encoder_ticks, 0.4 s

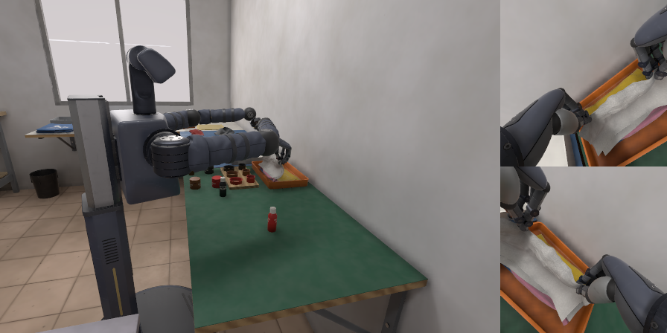R joints 90 0 -89 59 54 -73 69, 690 64 119, 4 3 -100, 100 -8 4, 0, tips 16 42 125, 22 53 127, 3 48 126, -13 47 122, -27 49 109. L joints 90 36 -85 60 87 -55 4, 737 232 137, 2 -5 -100, -94 35 -4, 0, tips 13 -50 123, 22 -48 125, 5 -53 128, -13 -47 122, -28 -49 109. Torso joints 604. Base. Camera -120 -930 522, 51 80 -33, 85 -53 3
3073,2049,1033,2720,2667,1222,2837,0,16,42,125,22,53,127,3,48,126,-13,47,122,-27,49,109,3073,2455,1076,2731,3041,1425,2099,0,13,-50,123,22,-48,125,5,-53,128,-13,-47,122,-28,-49,109,604,0,0,2048

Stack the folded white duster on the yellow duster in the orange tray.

3067,2035,999,2671,2665,1274,2829,0,22,87,97,18,25,112,6,35,117,-13,47,121,-27,49,109,3044,2413,1086,2659,3043,1467,2058,0,21,-87,98,17,-23,111,5,-35,118,-13,-47,122,-28,-49,109,603,0,0,2048
